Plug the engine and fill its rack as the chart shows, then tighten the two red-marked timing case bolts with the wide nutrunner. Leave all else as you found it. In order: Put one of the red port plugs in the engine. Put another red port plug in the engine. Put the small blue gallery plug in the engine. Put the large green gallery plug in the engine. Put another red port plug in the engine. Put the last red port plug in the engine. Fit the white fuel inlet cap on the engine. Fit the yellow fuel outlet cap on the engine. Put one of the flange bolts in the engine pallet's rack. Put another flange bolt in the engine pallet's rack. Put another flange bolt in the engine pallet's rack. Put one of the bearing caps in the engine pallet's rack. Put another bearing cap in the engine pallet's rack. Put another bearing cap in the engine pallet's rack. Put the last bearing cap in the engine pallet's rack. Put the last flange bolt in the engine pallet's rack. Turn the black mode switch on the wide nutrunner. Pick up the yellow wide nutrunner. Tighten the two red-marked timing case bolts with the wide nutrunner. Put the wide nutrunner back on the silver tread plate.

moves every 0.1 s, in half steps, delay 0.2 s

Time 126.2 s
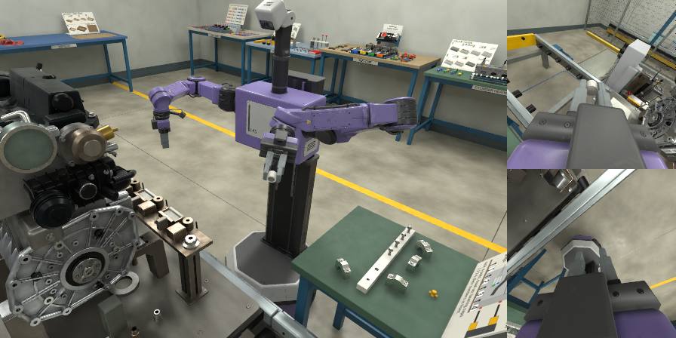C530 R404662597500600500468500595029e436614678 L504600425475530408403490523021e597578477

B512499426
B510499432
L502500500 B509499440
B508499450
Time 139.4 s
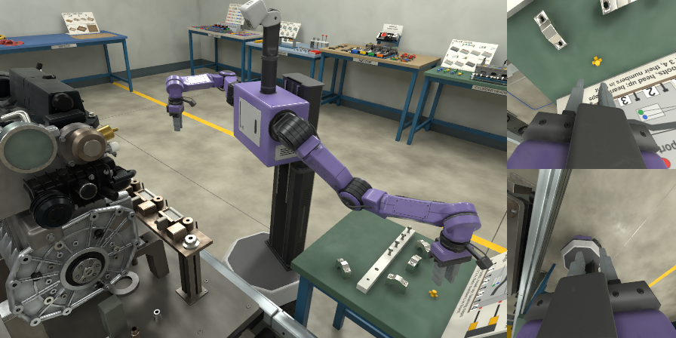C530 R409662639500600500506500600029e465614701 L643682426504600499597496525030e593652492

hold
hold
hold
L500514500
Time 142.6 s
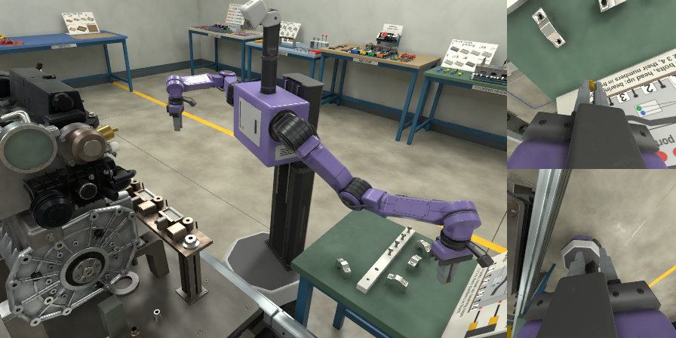C530 R409662639500600500506500600029e465614701 L641677421513599495597488519012e592652490

L430410387479546447500
L441426407482538457500
L454446430486530467500
L472468459491518480500
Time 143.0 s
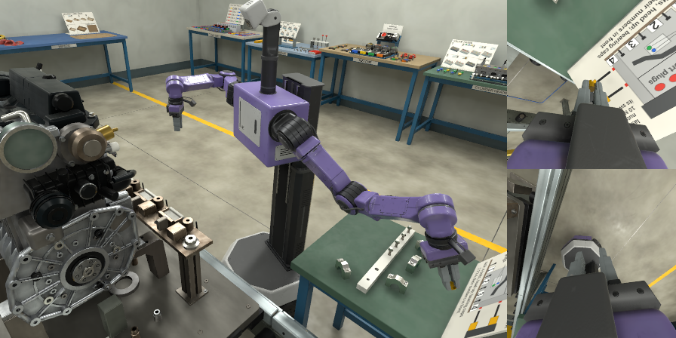C530 R409662639500600500506500600029e465614701 L631660400541588476590456495012e586653483

L485484481
hold
L500498498
hold
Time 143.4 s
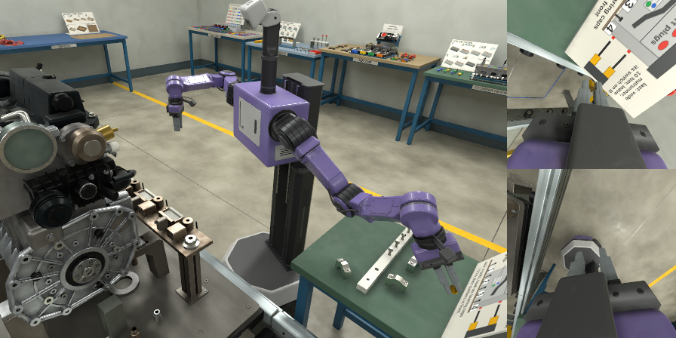C530 R409662639500600500506500600029e465614701 L626655393548581467583446488012e585653482

hold
B501500500
B509500500
B523500500
B533500500
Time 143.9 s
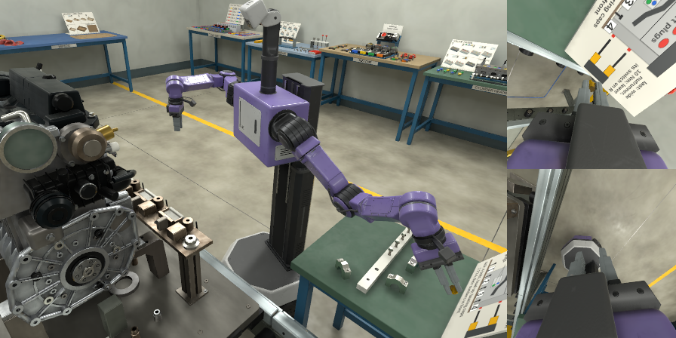C530 R409662639500600500506500600029e464614700 L626655393548581467583446488012e584653481

B532500499
B520500499
hold
hold
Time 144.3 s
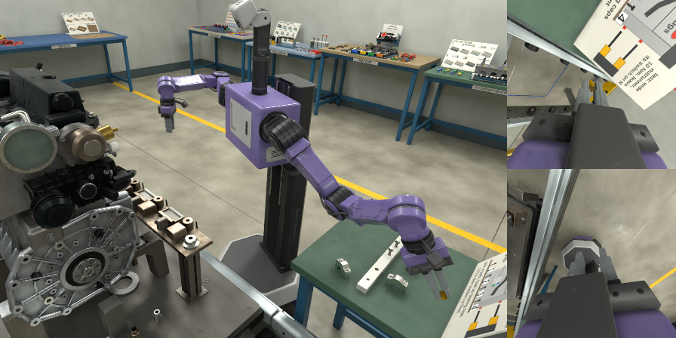C530 R397662633501600500505500600029e454614695 L614655387549581467583445488012e574653476

hold
hold
hold
hold
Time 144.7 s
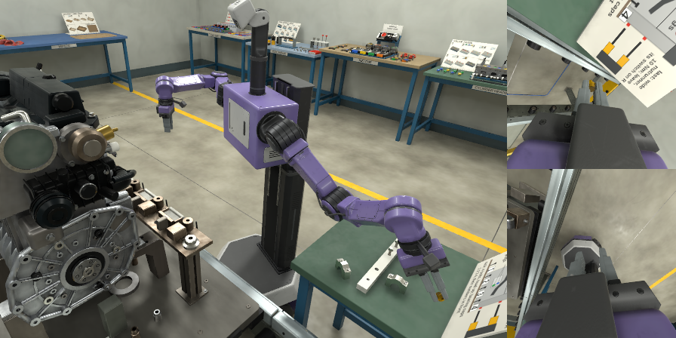C530 R398661633500600500506500600029e454614695 L615655387548581467583446488012e574653476

hold
hold
hold
L490492491498504494500
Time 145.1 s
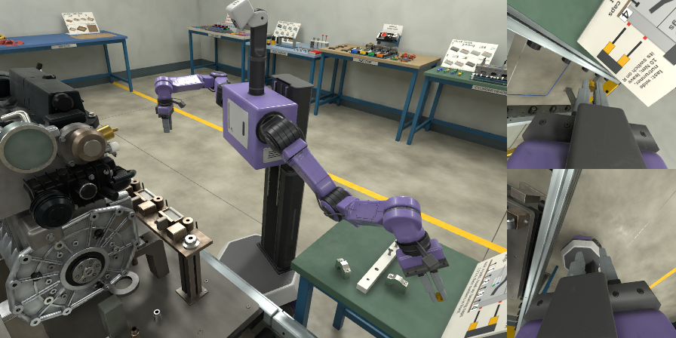C530 R398662633500600500506500600029e454614695 L615655387548581467583446488012e574653476

L479480483495510488500
L458462466493518478500
L437444449488526469500e508490498
L415426434484536459500e508486496
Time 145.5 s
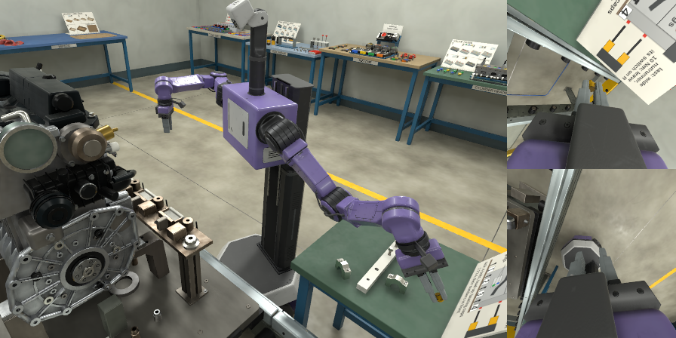C530 R398662633500600500506500600029e454614695 L613653385550579465581443487012e573653476

L394416425482542451500e506486492
L378408426479548447500e497488486
L366408431479548445500e495488484
L359410441479548445500e495488484
